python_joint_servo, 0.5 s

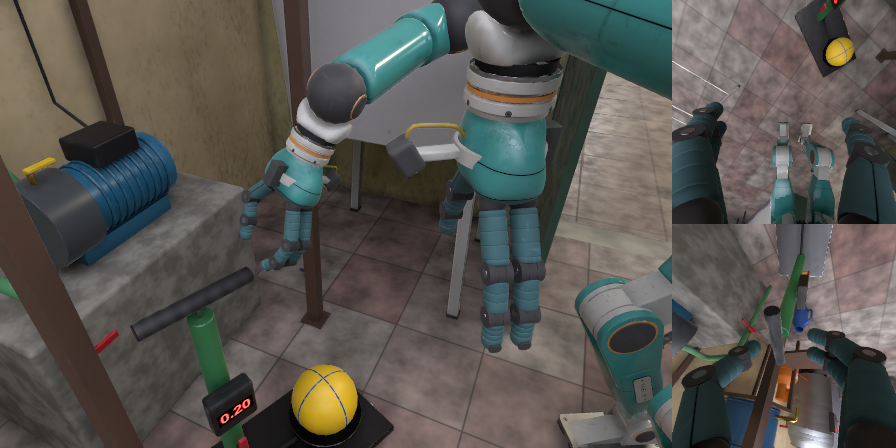R joints 101 46 -65 75 55 -62 -71, 729 -106 620, 49 10 -87, -56 80 -21, 51, tips 0 -35 145, 12 34 146, -12 34 146. L joints 113 59 -64 105 -89 96 -19, 520 116 746, 0 0 -100, 0 -100 0, 126, tips 0 75 145, 12 -74 147, -12 -74 147. Torso joints 248. Camera 668 408 1009, -7 -82 -57, -99 10 -2
right.servo_j([1.754, 0.797, -1.143, 1.303, 0.959, -1.087, -1.244])
right.gripper.move(0.051)
right.move_thumb(0.000, -0.035, 0.145)
right.move_index(0.012, 0.034, 0.146)
right.move_middle(-0.012, 0.034, 0.146)
left.servo_j([1.974, 1.028, -1.118, 1.827, -1.555, 1.683, -0.325])
left.gripper.move(0.126)
left.move_thumb(0.000, 0.075, 0.145)
left.move_index(0.012, -0.074, 0.147)
left.move_middle(-0.012, -0.074, 0.147)
torso.move(0.248)

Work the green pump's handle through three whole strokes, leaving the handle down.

right.servo_j([1.745, 0.795, -1.146, 1.298, 0.947, -1.065, -1.254])
right.gripper.move(0.052)
